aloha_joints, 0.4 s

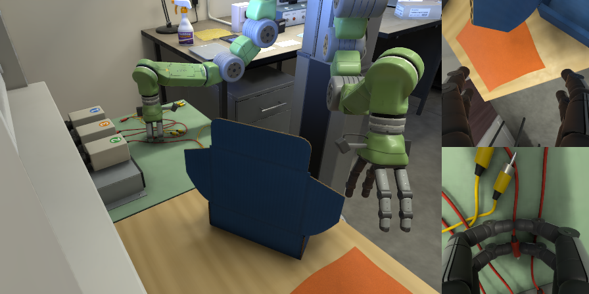R joints 6 -2 40 64 138 127 62, 519 -227 -2, 2 5 -100, 38 92 5, 0, tips 18 -8 130, 18 6 131, -18 12 130, -18 -12 130. L joints 50 -28 73 81 129 136 137, 350 519 171, 22 26 -94, -48 -81 -34, 126, tips 18 74 147, 18 -74 147, -18 -74 147, -18 74 147. Torso joints 668. Base. Camera 838 743 619, -44 -71 -55, -84 54 -2
[0.872, -0.481, 1.279, 1.420, 2.244, 2.381, 2.398, 1.00, 0.018, 0.074, 0.147, 0.018, -0.074, 0.147, -0.018, -0.074, 0.147, -0.018, 0.074, 0.147, 0.096, -0.029, 0.705, 1.116, 2.404, 2.216, 1.090, 0.00, 0.018, -0.008, 0.130, 0.018, 0.006, 0.131, -0.018, 0.012, 0.130, -0.018, -0.012, 0.130, 0.668, 0.000, 0.000, 0.000]

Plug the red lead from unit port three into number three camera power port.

[0.873, -0.482, 1.280, 1.420, 2.244, 2.382, 2.396, 1.00, 0.018, 0.074, 0.147, 0.018, -0.074, 0.147, -0.018, -0.074, 0.147, -0.018, 0.074, 0.147, 0.095, -0.048, 0.729, 1.130, 2.387, 2.244, 1.075, 0.00, 0.018, 0.011, 0.115, 0.018, -0.023, 0.106, -0.018, -0.015, 0.109, -0.018, 0.016, 0.109, 0.668, 0.000, 0.000, 0.000]
